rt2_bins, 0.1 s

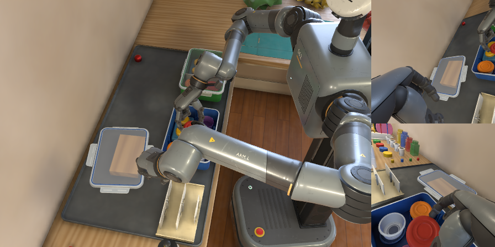R 468 -34 103, -15 34 -93, 96 29 -5, 39, tips 18 8 124, 27 82 125, 6 45 63, -14 43 56. L 580 268 265, 0 1 -100, -64 77 1, 10, tips 17 -28 123, 25 -65 125, 6 -44 75, -13 -40 67. Camera 549 785 1126, -5 -63 -78, -100 7 0

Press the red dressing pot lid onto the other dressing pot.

0 126 141 127 128 129 130 191 128 128 128 128 128 128 128 128 128 128 128 128 128 128 128 128 128 128 228 128 128 128 128 128 128 128 128 128 128 128 128
